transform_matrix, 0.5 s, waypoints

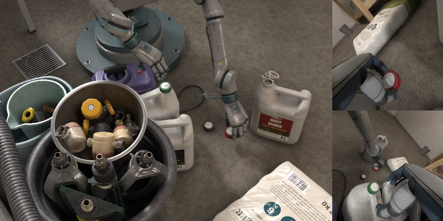R 539 -63 347, 0 0 -100, 71 71 0, 63, tips 15 8 122, 21 87 123, 4 87 123, -13 87 119, -28 88 105. L 720 174 66, 0 -1 -100, -100 0 0, 40, tips 15 -19 122, 21 -75 123, 4 -73 123, -12 -67 120, -27 -69 108. Camera 1561 -382 1410, -60 21 -77, 39 92 -5
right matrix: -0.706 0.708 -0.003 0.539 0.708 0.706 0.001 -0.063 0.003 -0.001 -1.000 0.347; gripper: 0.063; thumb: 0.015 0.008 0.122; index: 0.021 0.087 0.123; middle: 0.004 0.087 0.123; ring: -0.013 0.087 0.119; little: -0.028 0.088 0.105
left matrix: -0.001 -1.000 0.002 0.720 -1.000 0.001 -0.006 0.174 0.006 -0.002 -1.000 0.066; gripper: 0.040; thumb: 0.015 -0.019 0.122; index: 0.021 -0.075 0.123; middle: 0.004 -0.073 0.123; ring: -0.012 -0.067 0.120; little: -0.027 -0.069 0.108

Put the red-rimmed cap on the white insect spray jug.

right matrix: -0.703 0.711 -0.004 0.539 0.711 0.703 -0.002 -0.063 0.001 -0.004 -1.000 0.348; thumb: 0.015 0.009 0.122; little: -0.028 0.087 0.105
left matrix: 0.001 -1.000 -0.002 0.719 -1.000 -0.001 -0.007 0.197 0.007 0.002 -1.000 0.190; gripper: 0.025; thumb: 0.018 -0.047 0.113; index: 0.020 -0.057 0.120; middle: 0.004 -0.061 0.120
